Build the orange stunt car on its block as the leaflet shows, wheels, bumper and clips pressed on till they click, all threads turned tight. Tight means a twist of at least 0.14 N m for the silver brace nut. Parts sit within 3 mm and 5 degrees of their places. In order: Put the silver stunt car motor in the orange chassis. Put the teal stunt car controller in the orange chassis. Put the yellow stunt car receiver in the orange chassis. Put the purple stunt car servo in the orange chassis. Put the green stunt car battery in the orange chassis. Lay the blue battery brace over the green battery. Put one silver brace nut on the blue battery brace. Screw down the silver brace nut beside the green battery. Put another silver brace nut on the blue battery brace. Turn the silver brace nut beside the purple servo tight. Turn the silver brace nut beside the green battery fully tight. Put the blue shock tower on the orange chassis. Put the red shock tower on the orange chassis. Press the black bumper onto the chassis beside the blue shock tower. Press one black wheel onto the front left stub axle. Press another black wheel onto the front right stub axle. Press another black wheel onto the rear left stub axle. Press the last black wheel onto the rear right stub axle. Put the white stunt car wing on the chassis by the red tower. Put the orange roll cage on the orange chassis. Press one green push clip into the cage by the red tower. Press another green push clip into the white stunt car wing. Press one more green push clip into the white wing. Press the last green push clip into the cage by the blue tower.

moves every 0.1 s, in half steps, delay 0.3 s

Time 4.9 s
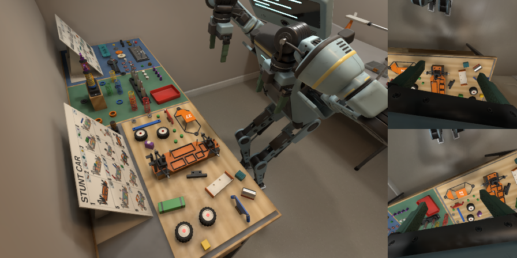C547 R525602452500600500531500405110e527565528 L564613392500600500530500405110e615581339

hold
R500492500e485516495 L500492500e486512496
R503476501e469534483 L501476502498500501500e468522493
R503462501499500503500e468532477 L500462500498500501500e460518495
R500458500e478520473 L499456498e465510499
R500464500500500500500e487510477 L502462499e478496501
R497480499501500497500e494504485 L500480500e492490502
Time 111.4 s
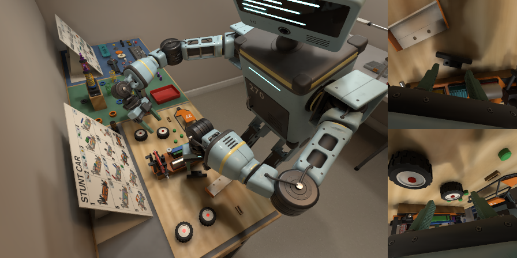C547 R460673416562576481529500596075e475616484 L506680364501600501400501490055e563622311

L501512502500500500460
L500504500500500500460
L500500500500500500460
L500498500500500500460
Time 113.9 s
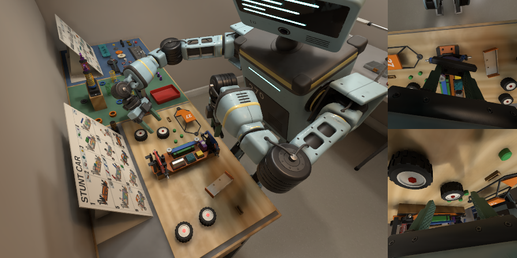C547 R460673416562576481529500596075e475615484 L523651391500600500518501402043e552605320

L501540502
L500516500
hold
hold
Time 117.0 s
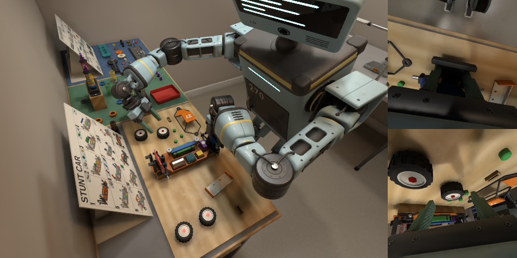C547 R460673416562576481529500596075e475615484 L525677396498600501547502412043e552620322

hold
L500490500
L500468500
L501440497
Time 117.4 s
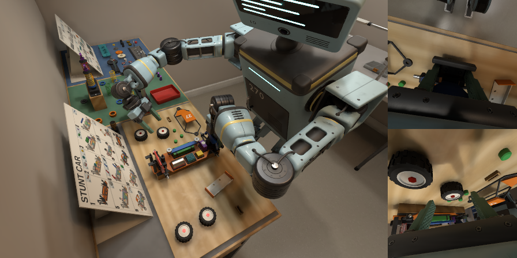C547 R460673416562576481529500596075e475615484 L525676396498600501547502412053e552619322

L501412495
L498412469496496505500
L494432425490492510500e536444454
L493468391486488515522
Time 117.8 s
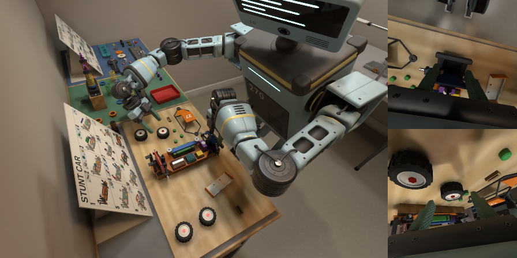C547 R460673416562576481529500596075e475615484 L525666396498600501547502412053e552616322

L490506379485488518500
L490534379486488520500
L490542379486488520500
L491542380486488520500
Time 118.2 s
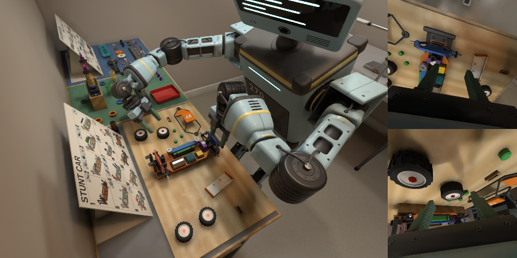C547 R460673416562576481529500596075e475615484 L524654378489599493553499415061e559605313

L490542381486488520500e586514453
L490542381486488520500e584510461
L490542381486488520500e580516470
L490536395488490519500e569516479
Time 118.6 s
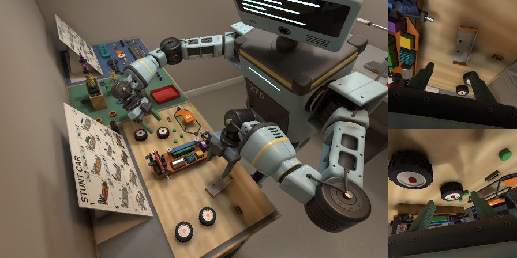C547 R460673416562576481529500596075e475615484 L522663354478596482560499420075e578609299

L494526421490492515500
L495516452493494508500
L498506480
hold
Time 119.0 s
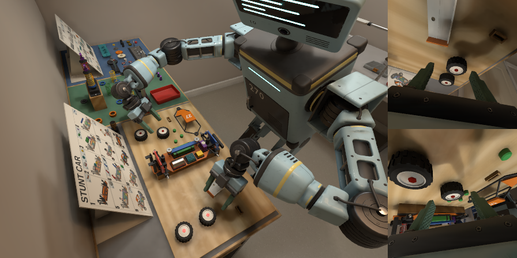C547 R460673416562576481529500596075e475615484 L520672326465589469567500426075e595612293

hold
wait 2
R515516494 L489520493
R531532487498500501500 L478540485500502500500
R539546487 L475552480
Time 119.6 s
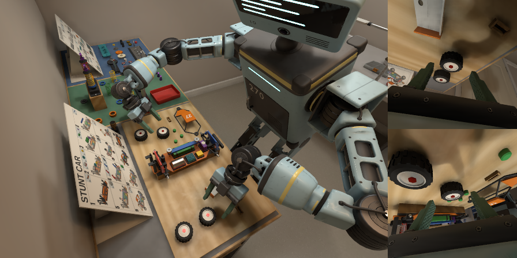C547 R460673416562576481529500596075e475615484 L520674322464587466568500427075e599613292

R537546488 L476552479
R527532491 L484536484
R513516495500500500460 L493518492498500501460e495502503
R504506500500500500460 L496506498498500501460
